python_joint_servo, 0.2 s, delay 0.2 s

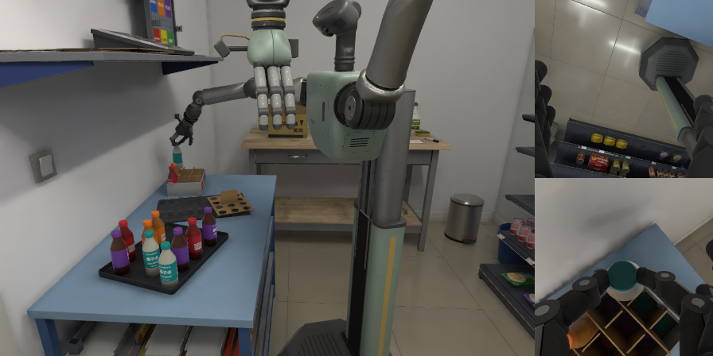R joints 96 61 -114 48 -45 -9 -144, 664 -766 229, 44 -47 -77, -73 -68 0, 20, tips 0 -21 144, 23 78 145, 0 17 146, -23 77 145. L joints 4 146 5 101 -85 57 -165, 386 455 542, 0 0 -100, 0 -100 0, 126, tips 0 76 145, 23 -74 147, 0 -74 147, -23 -74 147. Torso joints 838. Base. Camera 504 1093 636, -16 -93 -32, -98 18 -1
right.servo_j([1.680, 1.073, -1.989, 0.838, -0.789, -0.156, -2.513])
right.gripper.move(0.020)
right.move_thumb(0.000, -0.021, 0.144)
right.move_index(0.023, 0.078, 0.145)
right.move_middle(0.000, 0.017, 0.146)
right.move_ring(-0.023, 0.077, 0.145)
left.servo_j([0.061, 2.553, 0.091, 1.760, -1.475, 0.988, -2.882])
left.gripper.move(0.126)
left.move_thumb(0.000, 0.076, 0.145)
left.move_index(0.023, -0.074, 0.147)
left.move_middle(0.000, -0.074, 0.147)
left.move_ring(-0.023, -0.074, 0.147)
torso.move(0.838)
base.move(0.000, 0.000, 0.000)

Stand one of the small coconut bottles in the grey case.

right.servo_j([1.556, 1.039, -1.986, 0.794, -0.687, -0.137, -2.475])
right.gripper.move(0.005)
right.move_thumb(0.000, -0.005, 0.138)
right.move_index(0.023, 0.079, 0.144)
right.move_middle(0.000, -0.007, 0.135)
right.move_ring(-0.023, 0.077, 0.146)
